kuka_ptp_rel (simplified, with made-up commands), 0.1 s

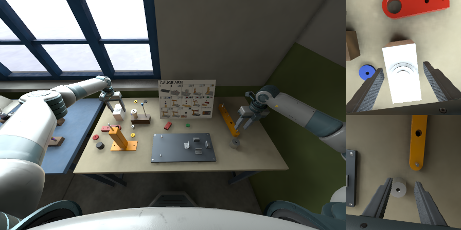R joints 47 62 -53 108 -109 93 38, 532 -421 141, 0 0 -100, 2 -100 0, 46. L joints 75 36 -98 48 92 -70 17, 745 430 61, 0 0 -100, -9 100 0, 82. Torso joints 824. Base. Head 0 50. Camera 134 -1 736, 64 0 -77, 0 -100 0

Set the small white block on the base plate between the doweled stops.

L: PTP_REL {A1 -0.01, A2 -0.03, A3 0.01, A4 -0.05, A5 0.00, A6 0.00, A7 -0.02}
L: GRIP(41.6)
